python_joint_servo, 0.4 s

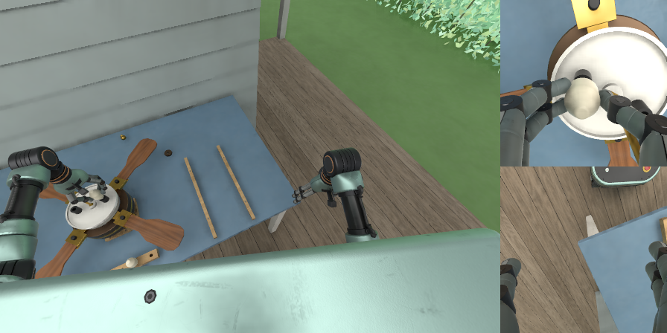R joints -9 10 119 10 -109 -85, 358 -270 246, 0 0 -100, 0 100 0, 126, tips 0 -75 146, 12 74 147, -12 74 147. L joints 12 43 73 42 -89 -54, 455 539 232, 0 0 -100, -74 67 0, 25, tips 0 22 145, 12 -20 146, -12 -21 146. Torso joints 931. Base. Camera 119 -6 916, 50 -5 -87, -10 -99 0
right.servo_j([-0.158, 0.169, 2.075, 0.178, -1.910, -1.484])
right.gripper.move(0.126)
right.move_thumb(0.000, -0.075, 0.146)
right.move_index(0.012, 0.074, 0.147)
right.move_middle(-0.012, 0.074, 0.147)
left.servo_j([0.206, 0.745, 1.269, 0.727, -1.547, -0.935])
left.gripper.move(0.025)
left.move_thumb(0.000, 0.022, 0.145)
left.move_index(0.012, -0.020, 0.146)
left.move_middle(-0.012, -0.021, 0.146)
torso.move(0.931)
base.move(0.000, 0.000, 0.000)

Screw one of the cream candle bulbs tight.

left.servo_j([0.207, 0.745, 1.267, 0.727, -1.548, -0.900])
left.gripper.move(0.031)
left.move_thumb(0.000, 0.025, 0.145)
left.move_index(0.012, -0.024, 0.146)
left.move_middle(-0.012, -0.024, 0.146)
